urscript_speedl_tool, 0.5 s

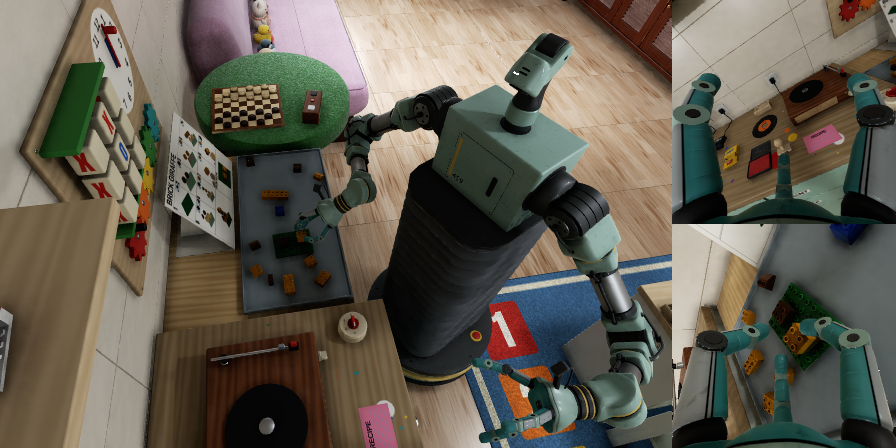R -73 1059 763, -76 62 -18, 61 78 15, 43, tips 0 -28 145, 28 12 146, -28 12 146. L 314 790 168, -100 7 -5, -5 -3 100, 142, tips 0 82 147, 71 -41 147, -71 -41 147. Base. Camera 1138, 3 80 60, 100 -3 0

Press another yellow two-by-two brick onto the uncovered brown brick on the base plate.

speedl(in_tool([-0.101, 0.000, -0.031, -0.17, -0.33, -0.29]), a=5) # right
rq_move(166) # right
set_thumb([0.000, -0.003, 0.001]) # right
set_index([0.001, 0.003, 0.000]) # right
set_middle([0.000, 0.003, 0.001]) # right
speedl(in_tool([0.000, 0.000, 0.000, 0.00, 0.00, 0.00]), a=5) # left
rq_move(0) # left
set_thumb([0.000, 0.000, 0.000]) # left
set_index([0.000, 0.000, 0.000]) # left
set_middle([0.000, 0.000, 0.000]) # left
set_base([0.000, 0.000, 0.000])
